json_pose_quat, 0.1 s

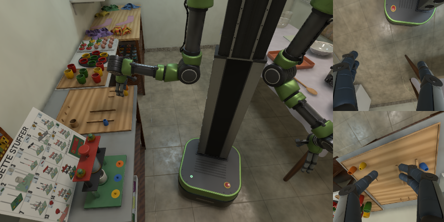R 74 -606 147, -2 -16 -99, 100 8 -3, 46, tips 0 -32 146, 12 31 147, -12 30 147. L 170 390 -12, 0 0 -100, -100 0 0, 126, tips 0 75 145, 12 -74 147, -12 -74 147. Base. Camera 817 -128 809, -68 -20 -70, -26 97 -2
{"right": {"position": [0.074, -0.606, 0.147], "rotation": [0.049, 0.675, 0.733, -0.066], "gripper": 0.046, "thumb": [0.000, -0.032, 0.146], "index": [0.012, 0.031, 0.147], "middle": [-0.012, 0.030, 0.147]}, "left": {"position": [0.170, 0.390, -0.012], "rotation": [0.000, 0.708, -0.706, 0.001], "gripper": 0.126, "thumb": [0.000, 0.075, 0.145], "index": [0.012, -0.074, 0.147], "middle": [-0.012, -0.074, 0.147]}, "base": [0.000, 0.000, 0.000]}

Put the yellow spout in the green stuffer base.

{"right": {"position": [0.012, -0.635, 0.128], "rotation": [0.047, 0.749, 0.658, -0.069], "middle": [-0.012, 0.030, 0.146]}, "left": {"rotation": [0.001, 0.708, -0.706, 0.001]}}
